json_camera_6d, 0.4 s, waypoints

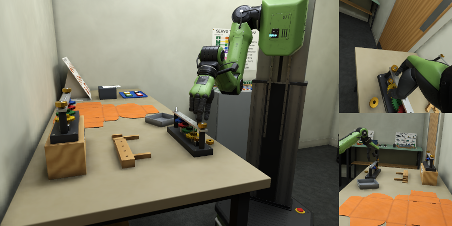R 109 18 794, -1 97 24, -45 21 -86, 28, tips 15 19 124, 14 81 126, 6 44 74, -10 40 66. Base. Camera 312, 0 -97 -24
{"arm": {"position": [0.109, 0.018, 0.794], "rotation": [0.891, 0.117, -0.440, -0.455, 0.214, -0.865], "gripper": 0.028, "thumb": [0.015, 0.019, 0.124], "index": [0.014, 0.081, 0.126], "middle": [0.006, 0.044, 0.074], "ring": [-0.010, 0.040, 0.066]}, "base": [0.000, 0.000, 0.000]}

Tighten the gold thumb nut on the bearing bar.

{"arm": {"position": [0.088, 0.026, 0.768], "rotation": [0.880, 0.120, -0.459, -0.474, 0.213, -0.854], "gripper": 0.026, "thumb": [0.015, 0.020, 0.124], "index": [0.014, 0.076, 0.125], "middle": [0.006, 0.044, 0.074], "ring": [-0.010, 0.040, 0.066]}, "base": [0.000, 0.000, 0.000]}
